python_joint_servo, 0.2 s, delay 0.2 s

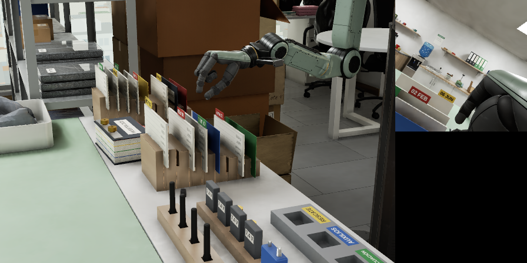R joints -47 -1 112 -20 -37 25, 511 424 205, 48 41 -78, 69 37 62, 2, tips 20 41 148, 22 72 150, 8 52 90, -14 49 80. Torso joints 710. Base. Camera 286 1945 583, 15 -94 -31, -99 -16 -1
arm.servo_j([-0.822, -0.013, 1.954, -0.342, -0.654, 0.439])
arm.gripper.move(0.002)
arm.move_thumb(0.020, 0.041, 0.148)
arm.move_index(0.022, 0.072, 0.150)
arm.move_middle(0.008, 0.052, 0.090)
arm.move_ring(-0.014, 0.049, 0.080)
torso.move(0.710)
base.move(0.000, 0.000, 0.000)

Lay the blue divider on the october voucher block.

arm.servo_j([-0.975, 0.239, 1.861, -0.472, -1.144, 0.566])
arm.move_middle(0.008, 0.053, 0.089)
arm.move_ring(-0.014, 0.049, 0.079)
